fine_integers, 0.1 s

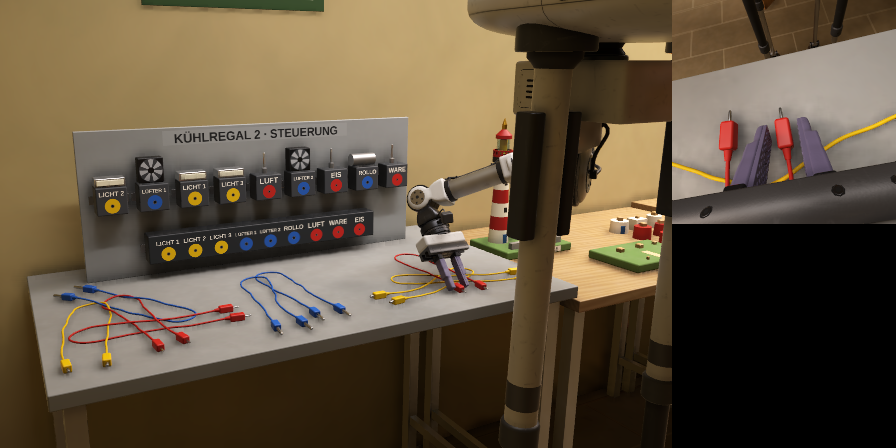R 606 -103 16, -66 1 -75, 0 100 1, 28. Base. Camera -535 809 508, 86 -45 -24, -46 -89 0
60632,-10327,1586,20,-24257,-191,2829,0,0,0

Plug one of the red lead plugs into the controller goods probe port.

60655,-10354,1600,20,-24257,-191,29,1,-1,0
